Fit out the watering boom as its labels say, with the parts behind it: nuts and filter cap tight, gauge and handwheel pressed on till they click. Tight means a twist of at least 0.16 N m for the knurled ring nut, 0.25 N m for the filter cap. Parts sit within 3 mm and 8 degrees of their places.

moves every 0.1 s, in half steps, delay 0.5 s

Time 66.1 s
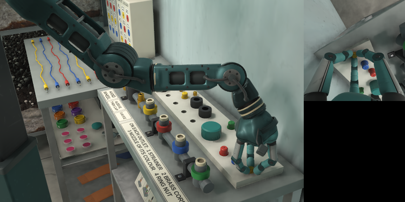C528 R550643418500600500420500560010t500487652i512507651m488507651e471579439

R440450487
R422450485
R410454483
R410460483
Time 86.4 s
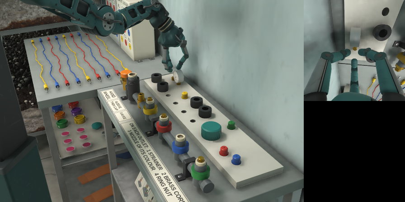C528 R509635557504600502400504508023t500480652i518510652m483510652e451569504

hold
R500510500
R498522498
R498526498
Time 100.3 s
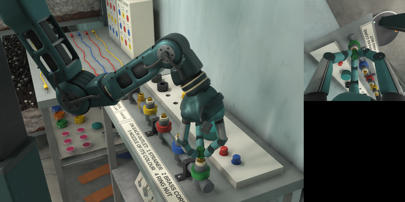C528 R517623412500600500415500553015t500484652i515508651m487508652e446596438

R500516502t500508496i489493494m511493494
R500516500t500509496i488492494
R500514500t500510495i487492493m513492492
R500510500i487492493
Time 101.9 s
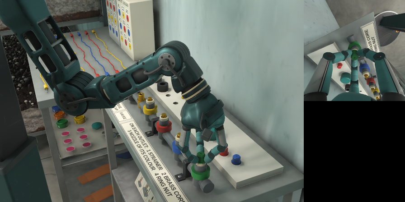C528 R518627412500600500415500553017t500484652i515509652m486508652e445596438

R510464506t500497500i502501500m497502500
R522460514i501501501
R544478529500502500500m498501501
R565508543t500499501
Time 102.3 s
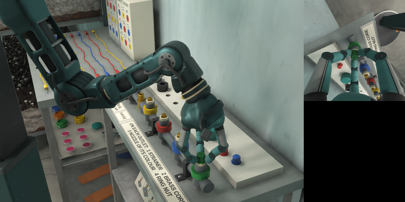C528 R518627412500600500415500553022t500481652i517510651m484509652e445596438

R579534553500504500500
R581548555
R569552547
R554550537500502500500
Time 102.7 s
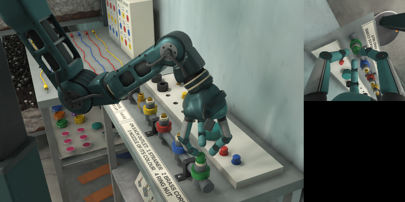C528 R521620414500600500415500553028t500477652i520511652m481511652e451594438

R534542522
R520534512
R508524504
R502514502
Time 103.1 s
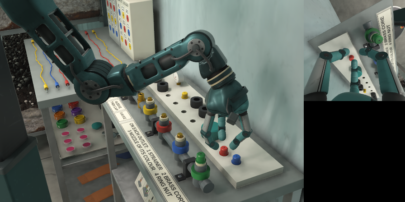C528 R536627424500600500416500555030t500477653i520512652m480512653e460588442

hold
hold
hold
R500510500
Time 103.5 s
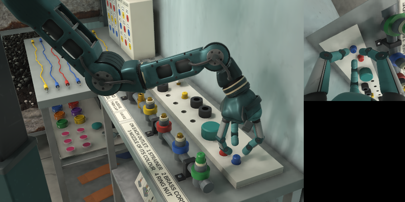C528 R543636429499600500417499555030t500477653i520512652m480512653e463586444

R500520500
R500526500
R500526500
R500520500500500498500
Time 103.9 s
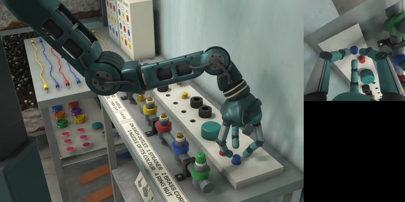C528 R543637429500600500417500555030t500477653i520512652m480512653e463586444

R498512500
R498506500
hold
hold
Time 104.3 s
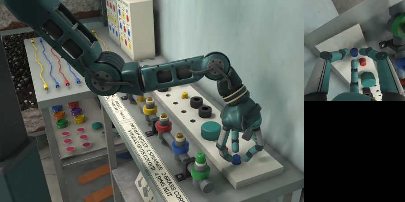C528 R543642429500600500417499555030t500477653i520512652m480512653e463587444

hold
Rt500506500i496498500m504497500
hold
Rt500505500i496497500m505497500
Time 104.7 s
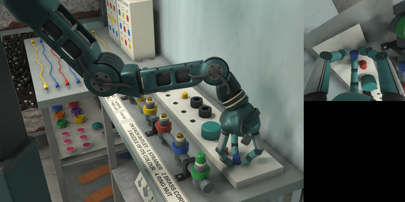C528 R543643429500600500417500555030t500477653i520512652m480512653e462587444

Rt500503498i496498498m504498498
R500494500t500507497i491495496m509495496
R500484500t500501500i499499500m501500500
R490468502t500502499i497498499m504498499
R476452506t500507497i490495495m510494495
R454444511t500511495i486492492m514492492
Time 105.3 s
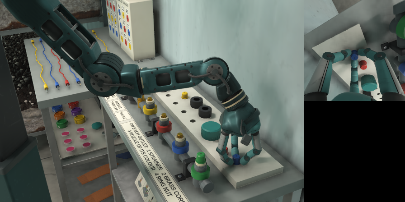C528 R543643429500600500417500555019t500482653i516509653m484509653e462587444

R430440519t500509496i489493494m511493494
R410446523t500508497i490494495
R400454525500502502500t500507497i491495495m509495495
R404464523t500506497i491495496
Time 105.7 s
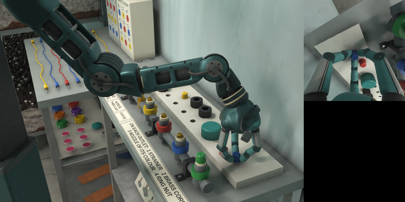C528 R542639429501600500417500555017t500483652i515509652m486508652e460588444

R416472521i492496496m508496496
R434484517t500505497i493496496m507496496
R452494511
R468500508t500507497i491495495m509495495
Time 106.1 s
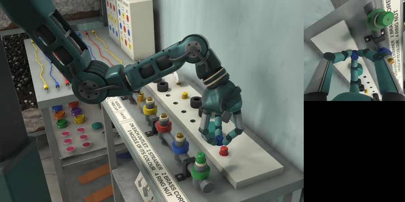C528 R527627433501600500417501555015t500484652i514508652m486508652e449595446

R484504504t500510495i487493493m513493493
R494506502t500511495i486492492m514492492
Rm515492492
Ri486492492
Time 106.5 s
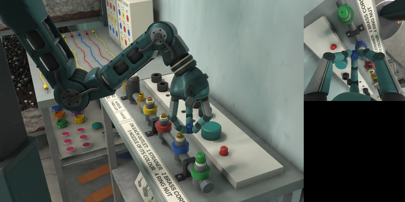C528 R511622437501600500417501556016t500484652i514508652m486508652e439599448

hold
hold
R500506498
R500512498
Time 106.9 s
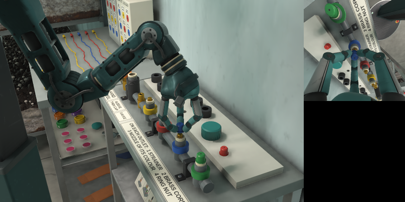C528 R507623437500600500417500556015t500485651i514508651m486508651e437600448

R500518500
R500518500
R500514500
R500508502
R500504502
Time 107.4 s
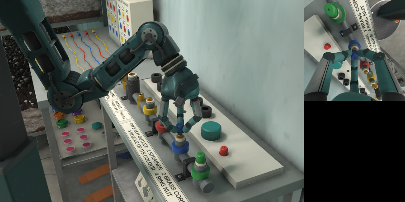C528 R507623437500600500417500556015t500485651i514508651m487508651e436600448

hold
hold
Rt500507497i490494495m510495495
Rt500502499i498499499m502499499
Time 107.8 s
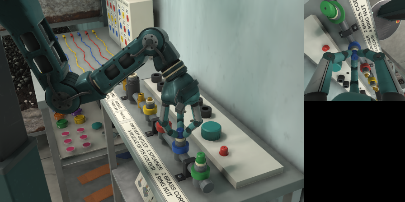C528 R507627437500600500417500556015t500485651i514508651m487508651e435600448

R500500500500502500500t500499500i501500500m499500500
Rt500499500i501501500m499501500
Rt500498500i501501500m499501500
R500498500t500498500i502501500m498501500
R500490500t500497500i503502500m498501500
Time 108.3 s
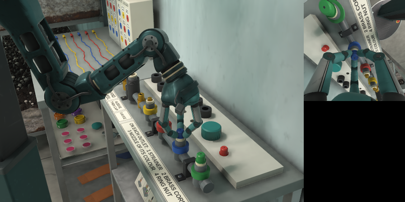C528 R507627437500600500417500556015t500484652i514508651m486508652e435601448

R502478500500498500500t500497500i502501500m497502500
R510466500t500497500i502501500
R524462500m498501500
R550480501t500498501i502501501
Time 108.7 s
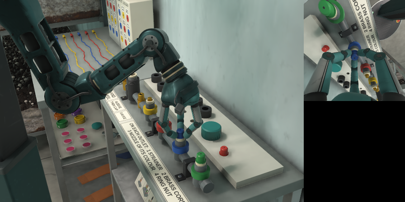C528 R507627437500600500418500557020t500482652i516509652m484509652e435601448

R574506503
R592532503m499501501
R594548503500502500500
R580552503
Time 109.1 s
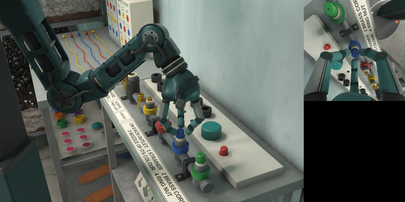C528 R508623437500600500417500556026t500479652i518511652m482511652e437600448

R562550503
R540544500
R522536500
R510524500
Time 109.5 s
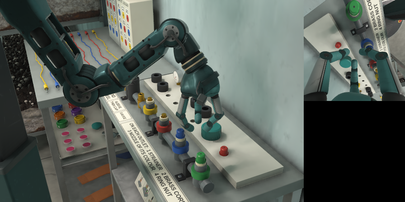C528 R524624438499600500417499556029t500477653i520512653m480511652e452594448

R504512500
R500506500
hold
hold
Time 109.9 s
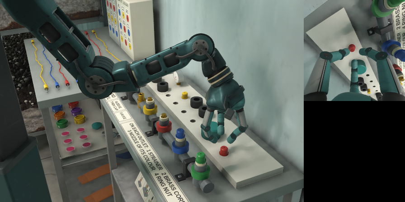C528 R536634438499600500418499557030t500477653i520512653m480512653e458590448

hold
R500510500
R498520500
R498526500
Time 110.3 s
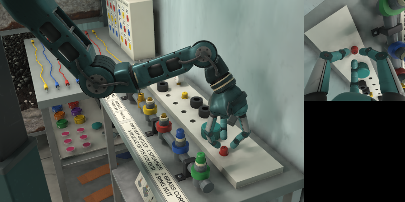C528 R537637438500600500418500557030t500477653i520512653m480512653e457591448

R498526500
R500520500498500498500
R500514500
hold
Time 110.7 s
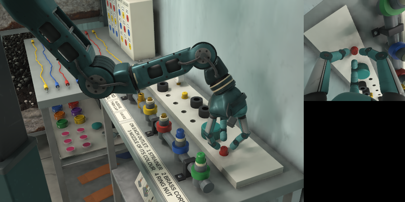C528 R537639438500600500418500557030t500477653i520512653m480512653e457591448

hold
hold
Rt500506500i496497500m505497500
hold
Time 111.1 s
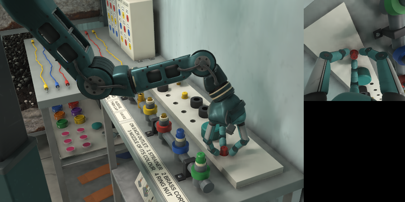C528 R537643438500600499418501557030t500477653i520512653m480512653e456591448

Ri495497500
Rt500504498i495497498m506497497
R498496500t500501500i498499500m501499500
R498486502
R488474508
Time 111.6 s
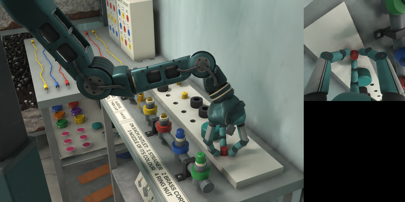C528 R537643438501600499418501557022t500481653i517510653m483510653e456591448

R474462516
R454456529m502499499
R437454541
R423456549500502502500t500501499
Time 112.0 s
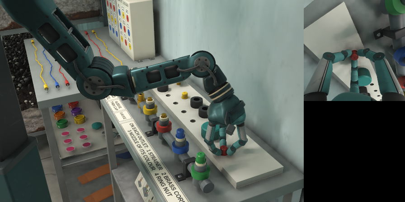C528 R536642438500600499418501557019t500483653i515509653m484509653e456591448

R415458553i498499499m502499499
R413460555
R413464555
R421470551i498499499m502499499
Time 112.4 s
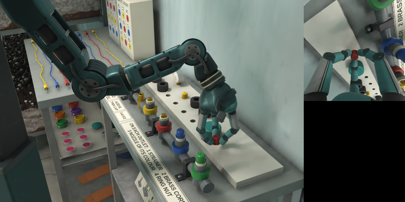C528 R530635442501600499418501557019t500483653i515509653m485509653e452594449

R433478541
R450486531
R464494524502502502500
R478500516m502499499
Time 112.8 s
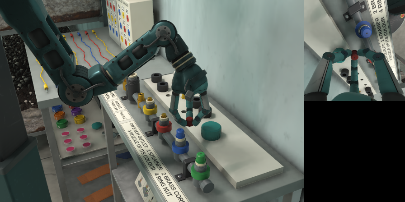C528 R510625455501600499418501557018t500483652i515509653m485509653e438599453

R488506510t500502500i498499499
R496504504
hold
R500500500
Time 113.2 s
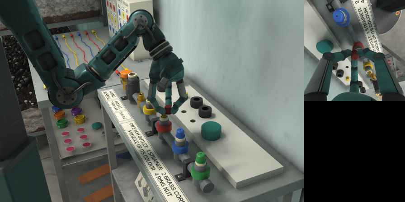C528 R499622462501600500418501558018t500483652i515509653m485509653e432601455

Rm503498499
Ri497498499
R500504500t500501499
R500508498
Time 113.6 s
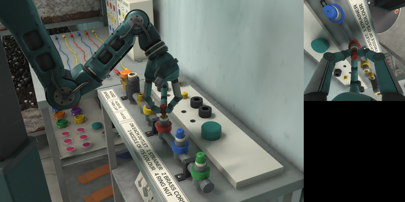C528 R497623463500600500419500558018t500483653i515509653m485509653e431601455

R500514498i497498498
R500516500t500502499
R498516500m503498498
R498512502
R500508502
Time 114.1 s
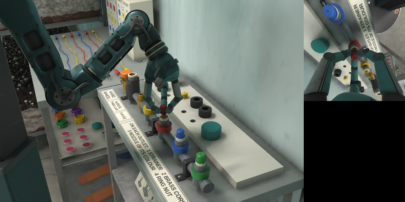C528 R497623463500600500419500558018t500483653i515509653m485509653e430601455

hold
hold
hold
Rt500495499i503502499m497502499
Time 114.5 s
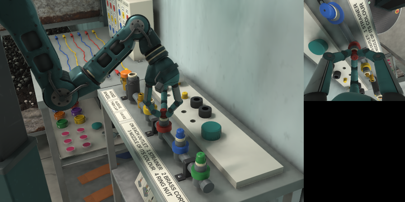C528 R497627463500600500419500558017t500483652i515508652m485508652e429602454

R500500500500498500500t500493499i505503499m495503499
Rt500493500
Rt500497501i503502501m496502501
Rt500500501m498501501
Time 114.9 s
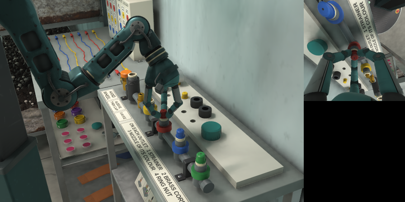C528 R497627463500600500419500558017t500483652i515508652m485508652e429602454

R500498500
R500488500
R500478502
R504468514
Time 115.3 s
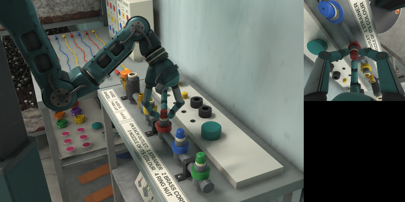C528 R497627463500600500418500557030t500476652i520511652m480511652e429602454

R512466532
R523478560
R531496586
R537512604500498500500
R539524608
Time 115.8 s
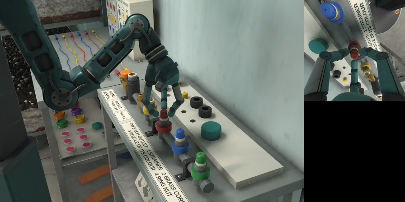C528 R497625463500600500418500558030t500477653i520512652m480512652e430602454

R539532608500498500500
R537534606500498498500
R537534604502498498500
R537536598502498500500
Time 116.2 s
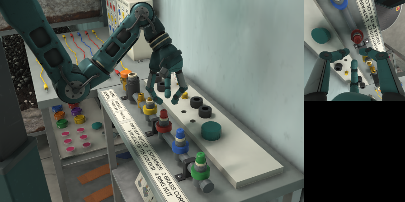C528 R502621477500600500418500557030t500477653i520512652m480512652e439598463

R533534586502498500500
R525530570
R517526552
R512520536
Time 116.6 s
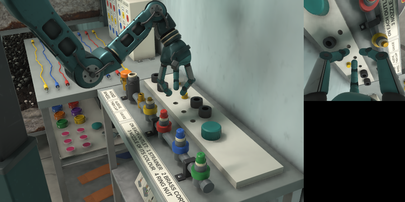C528 R510627499500600499417501556030t500477653i520512652m480512652e446592474

R508514518
R504508508
R502504502
hold
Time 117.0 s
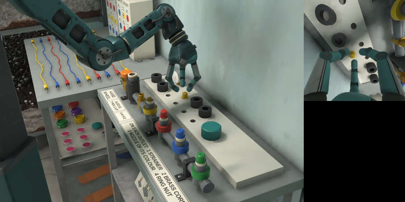C528 R516634516500600499417500555030t500477653i520512652m480512652e452584484

hold
hold
R500510500
R500520500
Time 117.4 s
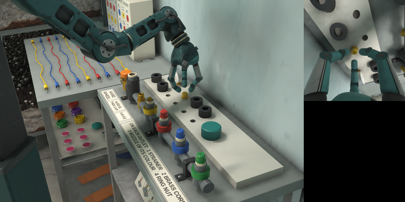C528 R517637520500600500417500555030t500477653i520512652m480512652e454583486

R500526500
R500526500
R500520500
R500512500
R500506500
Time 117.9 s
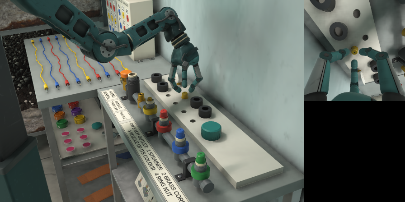C528 R517638520500600500417500555030t500477653i520512652m480512652e454583486

hold
hold
hold
Rt500505500i496498500m504498500
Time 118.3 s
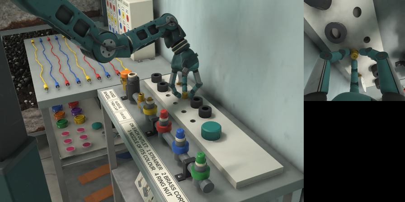C528 R517643520500600500417500555030t500477653i520512652m480512652e454583486

hold
Rt500505500i496498500
Rt500501500i499499500m501500500
Rt500505498i495497498m505497498
Rt500501500i499499500m501499500
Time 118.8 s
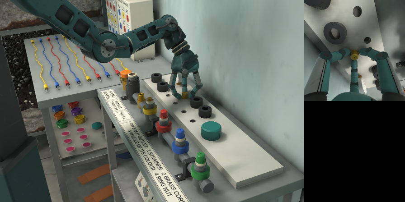C528 R517643520500600500417500555028t500478653i519511652m480511652e454583486

Rt500503499i497498499m503498499
Rt500507497i491495496m509495496
Rt500512494i485491491m515492492
hold
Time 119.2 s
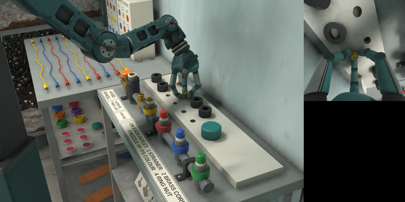C528 R517643520500600500417500555019t500483652i515509652m484509652e453583486

R500494500t500510495i488493493m513493493
R498486498i488493493
R490474492t500511495i487493493m514492492
R480464480500498500500
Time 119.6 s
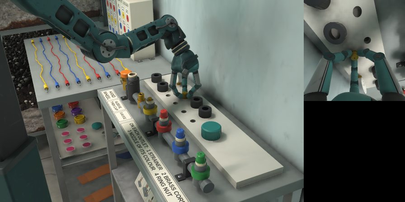C528 R517643520500600500417500555015t500485652i514508651m486508652e453583486

R466458464
R451454447
R439454437
R433456431498498500500
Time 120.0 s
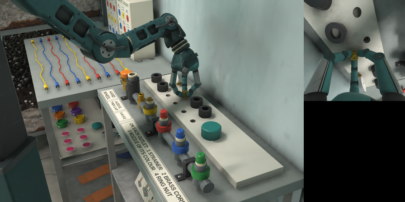C528 R517640519500600500417500555015t500485651i513508651m486508651e453584485

R431462429
R431466429500498502500t500510495i488493493m513492493
R439472435500498502500
R449478447
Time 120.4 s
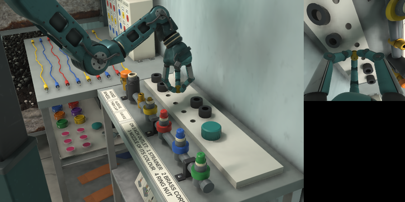C528 R508631510501600500416500554015t500485651i513508651m486508651e445592477

R460488460
R472496470
R482500482
R490504490
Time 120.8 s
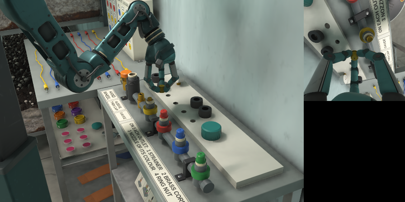C528 R494624496501600501415501553015t500485651i513508651m486508651e434598467

hold
hold
hold
R500508498
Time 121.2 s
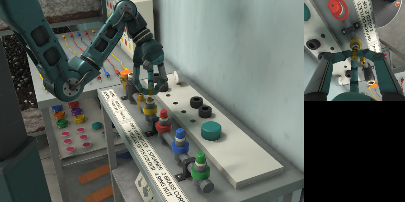C528 R487622489501600500415500553015t500485651i513508651m486508651e429601463

R500514498
R498518498
R500516500
R500514500
R500510500
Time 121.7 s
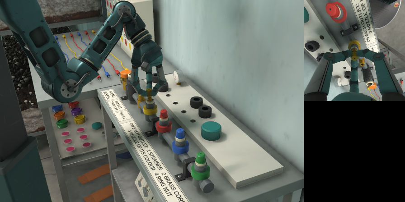C528 R487623488500600500415500553015t500485651i513508651m486508651e429601462

hold
hold
hold
Rt500505498i494496497m507496497
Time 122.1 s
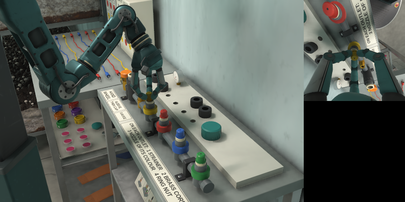C528 R487626488500600500415500553015t500485651i513508651m486508651e427601461

Rt500501500i499500500m501500500
R500502500500498500500t500499500i501500500m499500500
Rt500498500i501501500m499501500
Rt500498499i502501499m498501499
